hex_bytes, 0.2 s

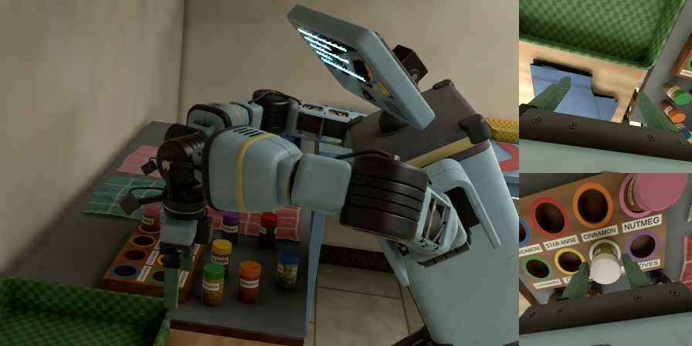R -111 646 1304, 0 100 0, 9 0 100, 54. L -73 538 905, 0 100 0, 9 0 100, 110. Base. Camera 720, 4 35 94, 99 -11 0

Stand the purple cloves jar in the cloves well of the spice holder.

8018017CC800800800817800800800800800800000800800800
